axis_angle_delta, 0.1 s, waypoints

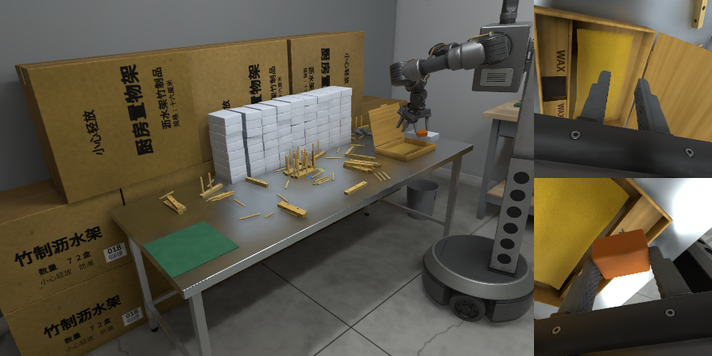R 415 -216 890, -19 12 -97, -83 -55 10, 55. L 489 -37 942, 43 -15 -89, 84 -30 45, 28. Base. Camera -91 2067 1549, 55 -74 -39, -82 -57 -7

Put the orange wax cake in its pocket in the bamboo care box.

right position: -0.5 8.3 -3.0; rotation: 0.29 0.16 0.94 34.8; gripper: 4.0
left position: 0.0 0.0 -0.1; rotation: 0.99 0.13 0.05 0.1
base: 0.0 0.0 -0.1
